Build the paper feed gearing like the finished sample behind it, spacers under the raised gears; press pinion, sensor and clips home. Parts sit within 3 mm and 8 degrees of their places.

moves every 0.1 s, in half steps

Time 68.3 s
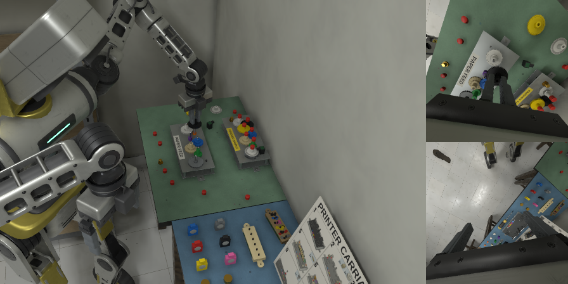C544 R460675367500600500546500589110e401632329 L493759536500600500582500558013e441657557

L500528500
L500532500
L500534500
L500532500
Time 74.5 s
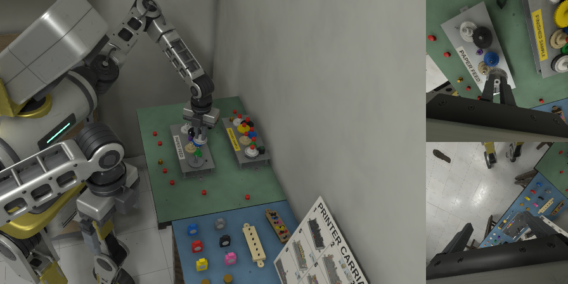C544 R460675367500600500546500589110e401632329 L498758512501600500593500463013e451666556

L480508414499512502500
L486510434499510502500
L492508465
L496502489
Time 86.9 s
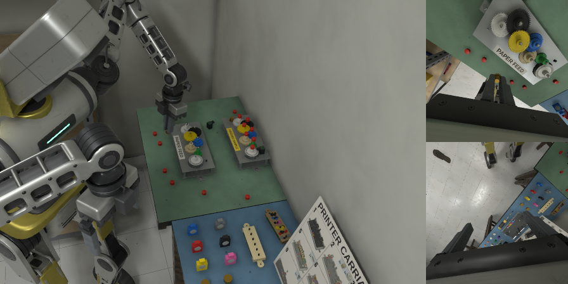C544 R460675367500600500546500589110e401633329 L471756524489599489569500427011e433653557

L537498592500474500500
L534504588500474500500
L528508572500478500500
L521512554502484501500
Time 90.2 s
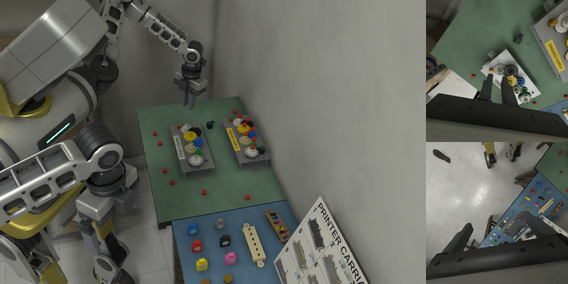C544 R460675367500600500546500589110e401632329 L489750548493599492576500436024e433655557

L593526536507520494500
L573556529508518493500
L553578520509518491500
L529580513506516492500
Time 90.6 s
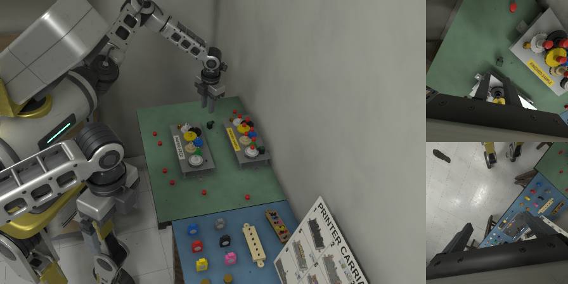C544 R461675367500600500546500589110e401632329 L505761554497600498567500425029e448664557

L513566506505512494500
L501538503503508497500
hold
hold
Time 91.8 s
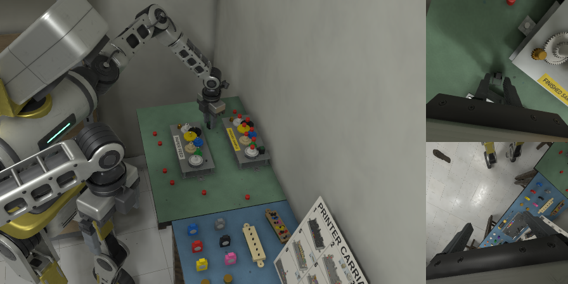C544 R461675367500600500546500589110e401632329 L507778555500600500563500422029e457671554

hold
hold
L500500500500500500471
hold
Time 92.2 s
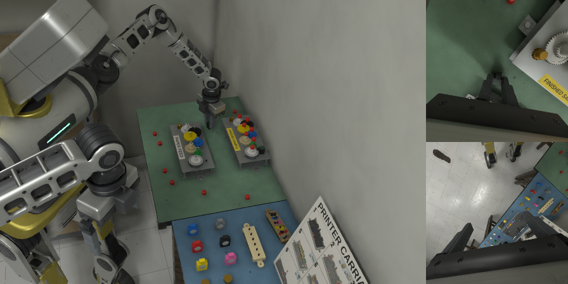C544 R461675367500600500546500589110e401632329 L507779555500600500563500422017e458671554

hold
hold
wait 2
L500486500500484500500
L500472500500468500500
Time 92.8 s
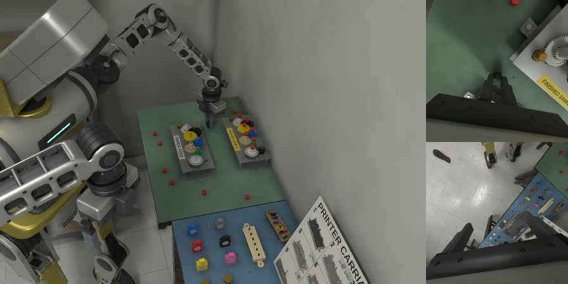C544 R461675367500600500546500589110e401632329 L507777555500600500569500428017e457670554

L500468500500462500500
L501468498500462500500
L500468496500464500500
L499468493500464500500
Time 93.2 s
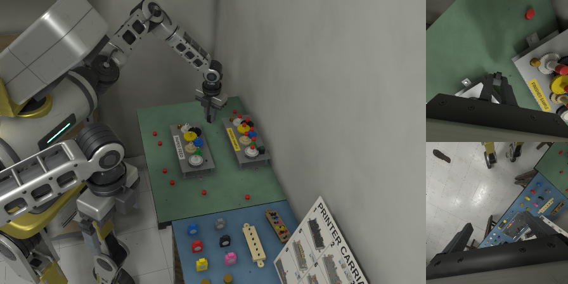C544 R461675367500600500546500589110e401632329 L507770554500600500587500450017e453667555

L501470489500462500500
L499472488500462500500
L499474484500462500500
L498474481500462500500e485496504
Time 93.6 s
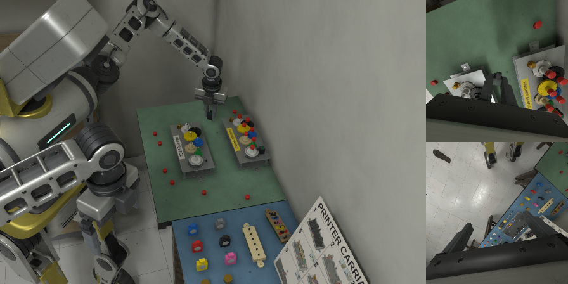C544 R461675367500600500546500589110e401632329 L506763551500600500597500477017e450664556

L499478478500462500500
L500480476498462499500
L498482475500462500500
L497484472500462500500
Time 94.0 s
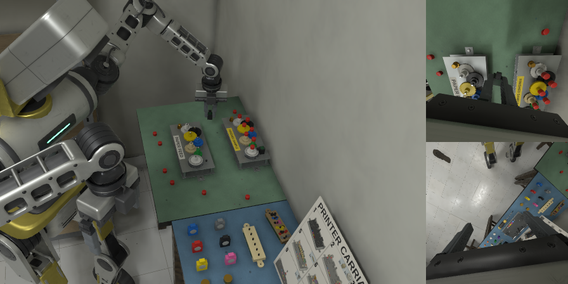C544 R461675367500600500546500589110e401632329 L506759546500600500600500506017e448663557

L499486469500464500500
L498490471500464500500
L499492469500462500500
L499494469498462499500
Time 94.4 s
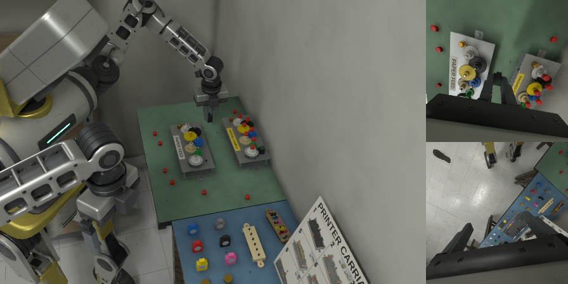C544 R461675367500600500546500589110e401632329 L506757539500600500594500533017e448662556

L499494469498462499500
L499496469499462502500
L497498468499462502500
L498498466500462500500
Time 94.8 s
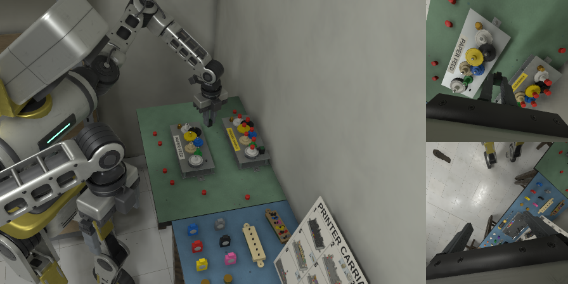C544 R461675367500600500546500589110e401632329 L506756532500600500581500559017e449662556

L498498466500462500500
L499500469500462500500
L499500469500462500500
L497500468500462500500
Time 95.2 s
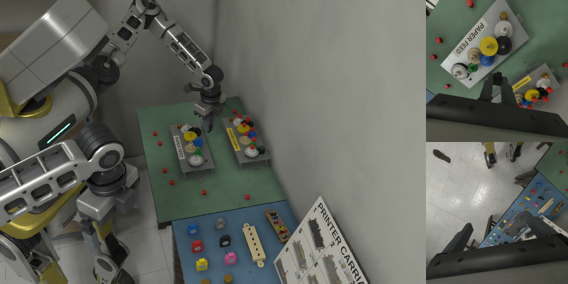C544 R461675367500600500546500589110e401632329 L505756525500600500561500579017e451664556

L499500469500462500500
L500500467500462500500
L499500469500462500500
L497502468500462500500
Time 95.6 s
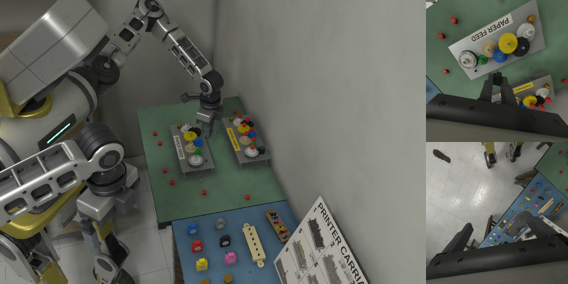C544 R461675367500600500546500589110e401632329 L505756518500600500536500593017e454665555

L497502468498462499500
L500500467498462499500
L500500467500462500500
L499502469500462500500
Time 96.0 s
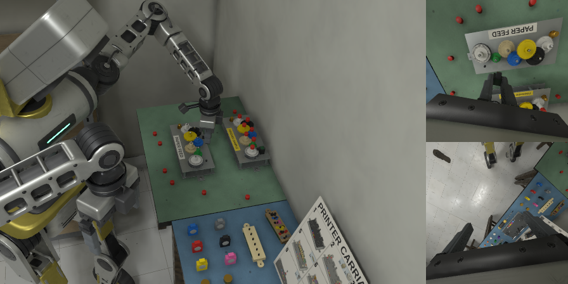C544 R461675367500600500546500589110e401632329 L505756511500600500508500600017e457667554

L497504468500462500500
L497504468500462500500
L499506469500464500500
L499508473500466500500
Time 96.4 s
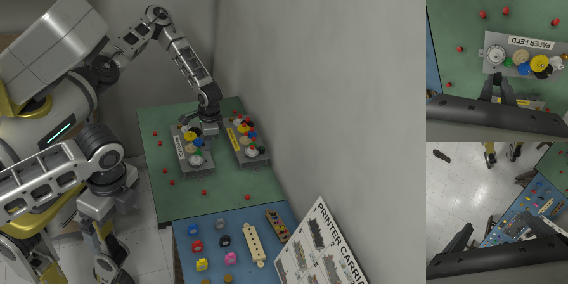C544 R461675367500600500546500589110e401632329 L504757504500600500480500598017e460670553

L499506484500478500500
hold
L500500500
hold
L500506500
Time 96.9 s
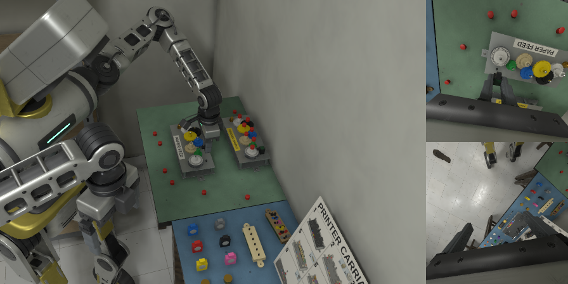C544 R461675367500600500546500589110e401632329 L504758503500600500474500597017e462672552

L500532500
L499556502
L501548503
L500528500
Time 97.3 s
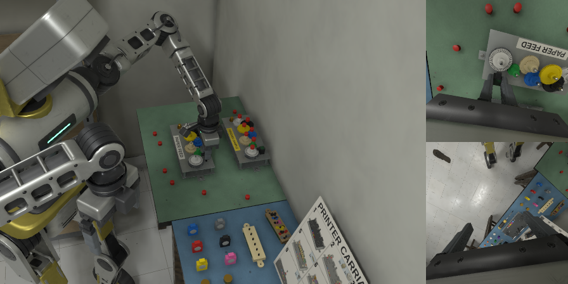C544 R461675367500600500546500589110e401632329 L505767503500600500474500597017e465675551

L500518500
L500522500
L500532500
L500536500
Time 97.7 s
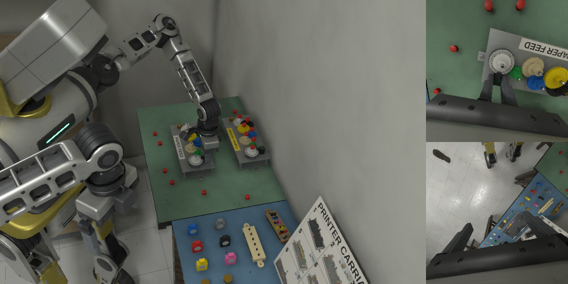C544 R460675367500600500546500589110e401632329 L504770503500600500474500597017e466676550

L499518502
L499502502
L499498502
L499496502
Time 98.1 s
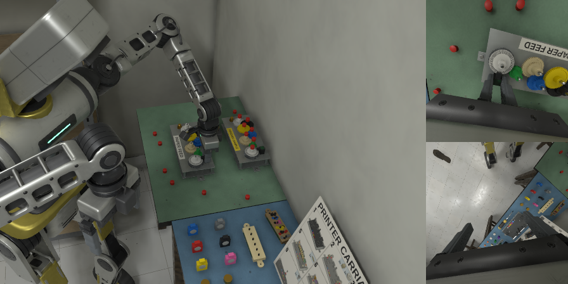C544 R461676367500600500546500589110e401633329 L504770503500600500474500597017e466676550

hold
hold
L499496502500500500510
hold
hold
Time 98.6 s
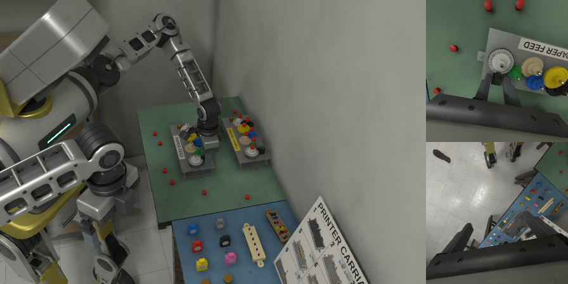C544 R461675367500600500546500589110e401632329 L504770503500600500474500597027e465676550

hold
L501496498
L501468498
L508444493
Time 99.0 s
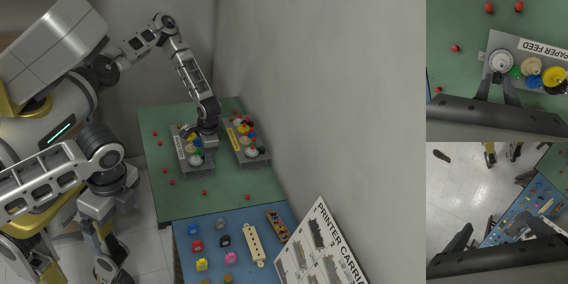C544 R461675367500600500546500589110e401632329 L504767503500600500474500597027e465675551

L535454468
L562480443500500500497
L576496429e566550453
L579500429e569546441
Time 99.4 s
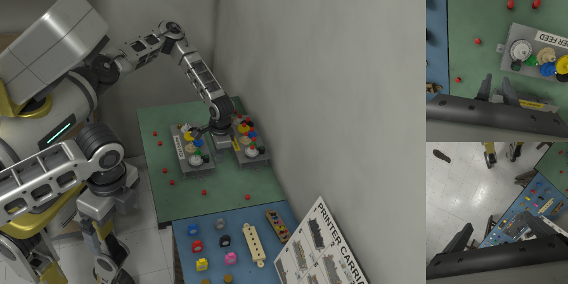C544 R461675367500600500546500589110e401632329 L516761493500600500474500597024e473681545

L577504428e568540432
L575510429
L574522430
L568536439
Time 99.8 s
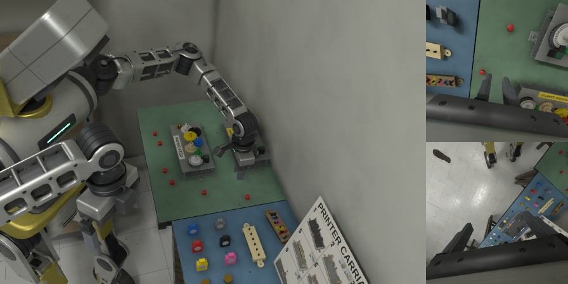C544 R461675367500600500546500589110e401632329 L532763477500600500474500597024e486689530

L548550458
L526552477
L508536493
hold
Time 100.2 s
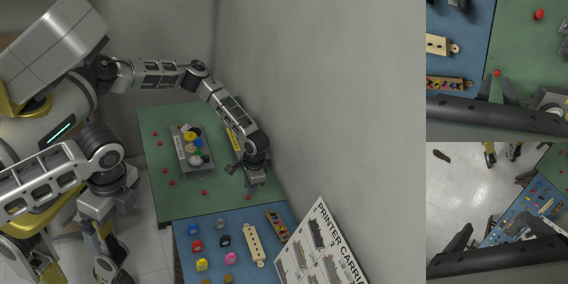C544 R461675367500600500546500589110e401632329 L539772471500600500474500597024e491696520

hold
L500500500
L500504500
L500520500
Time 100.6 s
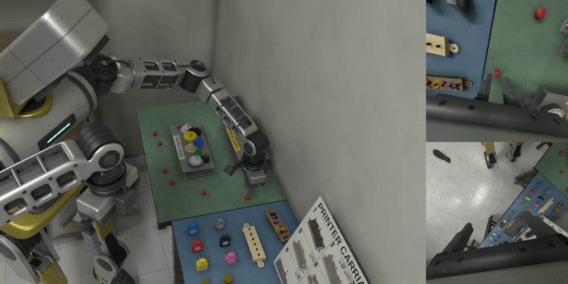C544 R461675367500600500546500589110e401632329 L539773471500600500474500597024e491696520

L500536500
L500538500
L500528500
L500516500
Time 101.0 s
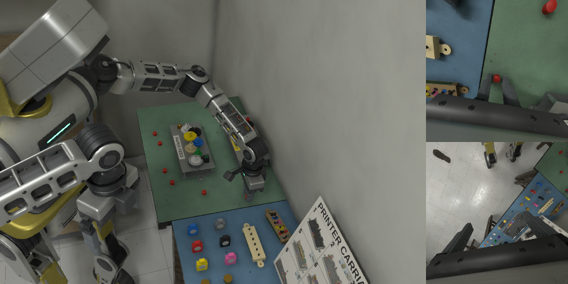C544 R461675367500600500546500589110e401632329 L539780471500600500474500597024e491699518

L500508500
hold
hold
L500500500500500500476
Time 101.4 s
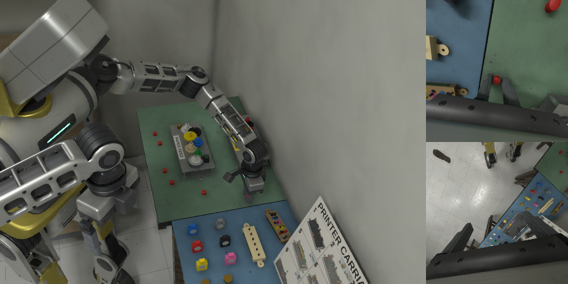C544 R461675367500600500546500589110e401632329 L539781471500600500474500597024e491699517

hold
hold
hold
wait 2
L499468502
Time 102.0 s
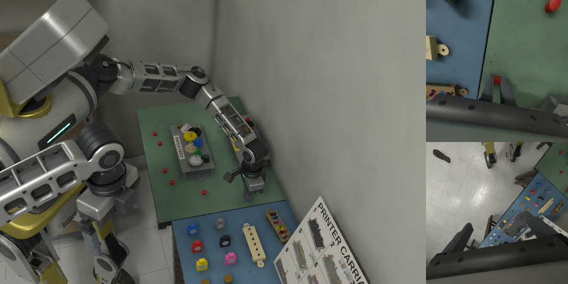C544 R461675367500600500546500589110e401632329 L539781471500600500474500597014e491699517

L496436505
L482418516
L465418532e480452557
L449432549
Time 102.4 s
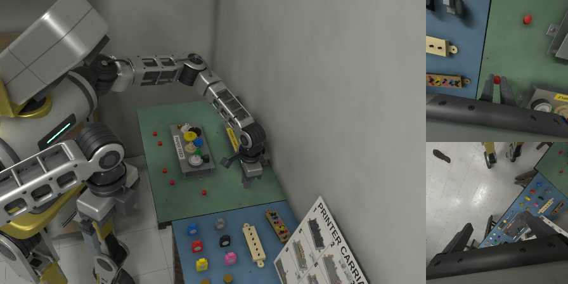C544 R461676367500600500546500589110e401632329 L536765475501600500474500597014e488691527

L434454562
L426474570
L425488571
L424496571
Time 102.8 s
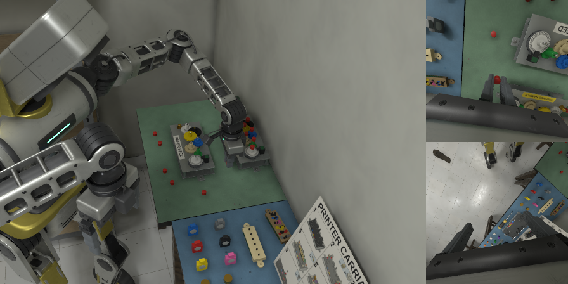C544 R461675367500600500546500589110e401632329 L520758489501600500474500597014e476682542

L423502572
L423504572
L426504570
L438508557
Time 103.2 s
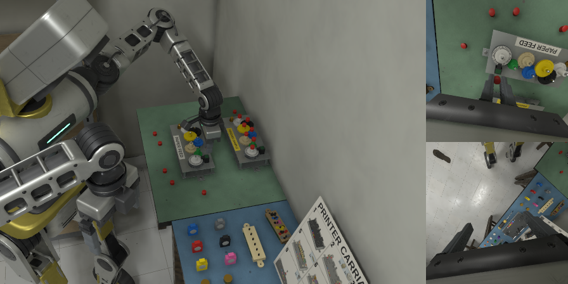C544 R461675367500600500546500589110e401632329 L503759504501600500474500597014e460671553

L453510544
L476508524
L492504507
hold
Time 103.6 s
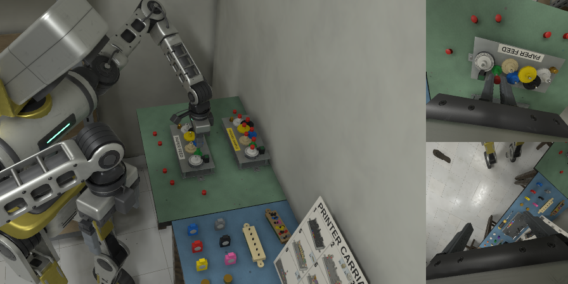C544 R460675367500600500546500589110e401632329 L497760510500600500474500597014e455666555

hold
hold
hold
L502510501
L502520501
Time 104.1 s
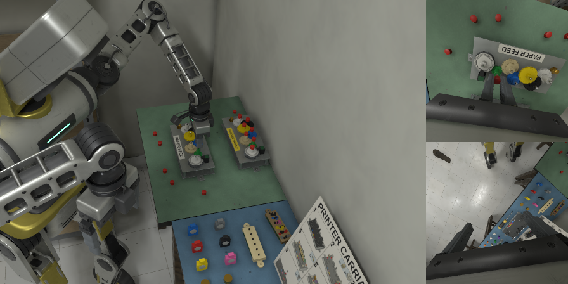C544 R460675367500600500546500589110e401632329 L497762510500600500474500597014e456666554

L500522500
L500522500
L500528500
L500532500
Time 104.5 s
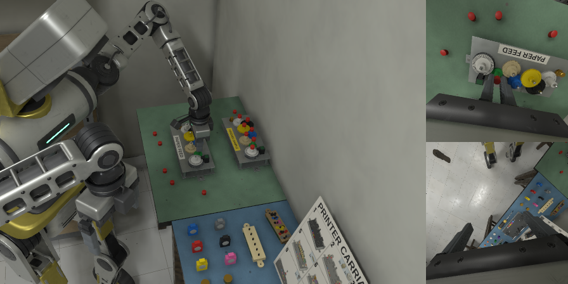C544 R460675367500600500546500589110e401632329 L497765510501600500474500597014e458668554

L500514500
L499498502
L500494500
hold
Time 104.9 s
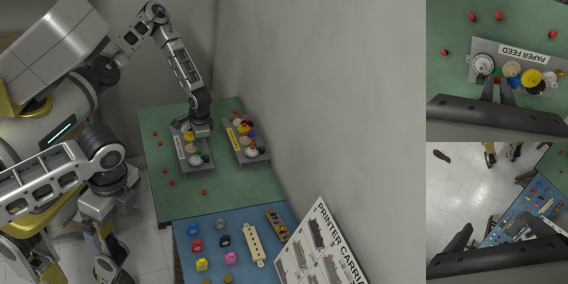C544 R461676367500600500546500589110e401633329 L497765510500600500474500597014e457668554

hold
hold
L500494500502500501510
hold
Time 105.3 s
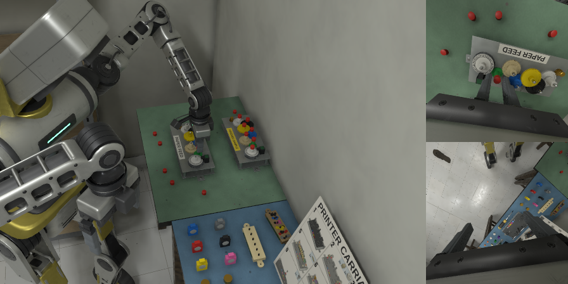C544 R461675367500600500546500589110e401632329 L497765510500600500474500597024e457668554

hold
hold
L500496500
L500474500
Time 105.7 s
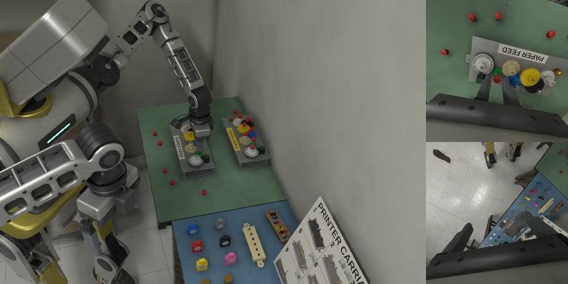C544 R461675367500600500546500589110e401632329 L497763510500600500474500597024e457668554

L502450492e479494508
L507456461
L511476428
L515492410
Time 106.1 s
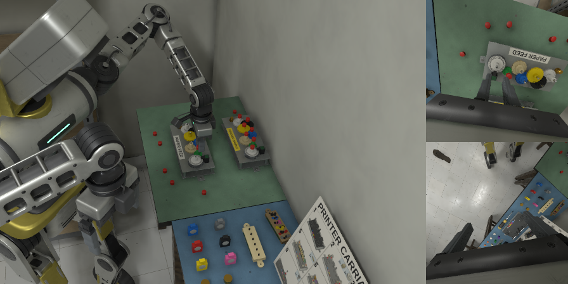C544 R460675367500600500546500589110e401633329 L499756500500600501474500597024e458670554

L517500406
L516512408
L514526412
L512548426
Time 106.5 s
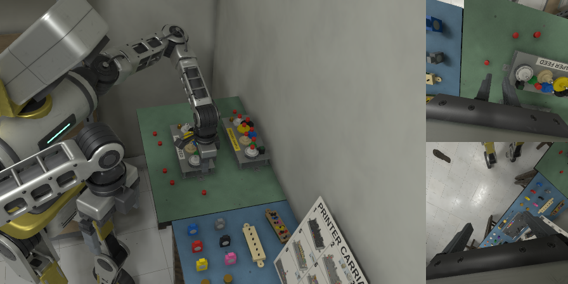C544 R461675367500600500546500589110e401633329 L502760480500600501474499597024e473682545

L510564445
L506566468
L502554486
L500530496498500499500
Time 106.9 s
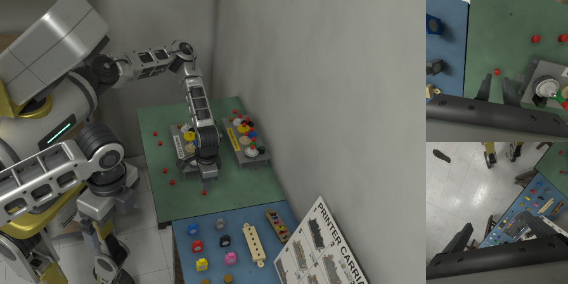C544 R461675367500600500546500589110e401633329 L504772474500600501474499597024e480691537

L498510499
hold
hold
L499520502
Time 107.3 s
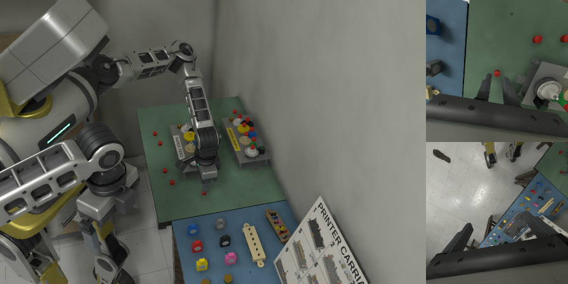C544 R461675367500600500546500589110e401633329 L503773474500600500474500597024e480691537

L499538502
L500538500
L501526498e506506492
L500516500
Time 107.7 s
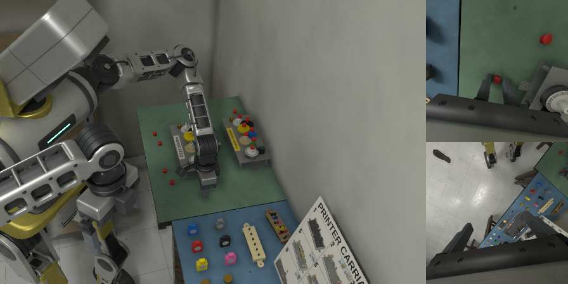C544 R461675367500600500546500589110e401633329 L503780474500600500474500597024e481694535

L502508501
hold
hold
L500500500500500500476
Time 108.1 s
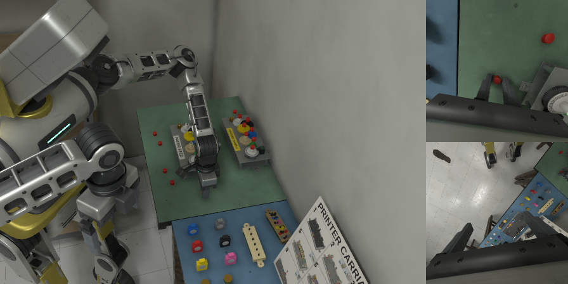C544 R461675367500600500546500589110e401633329 L503781474500600500474500597021e481694535

hold
hold
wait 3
L500472500
L499440502
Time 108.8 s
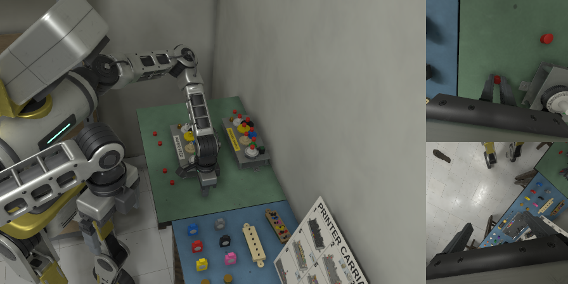C544 R461675367500600500546500589110e401633329 L503779474500600500474500597014e481693535

L497420512
L493416525
L487428547
L480446568
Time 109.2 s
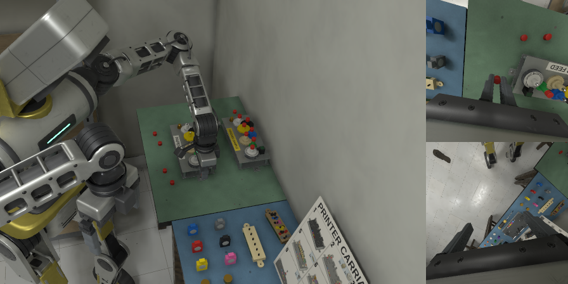C544 R461676367500600500546500589110e401633329 L502762480501600500474500597014e475684543

L476472581
L474494585
L477508573
L484512554
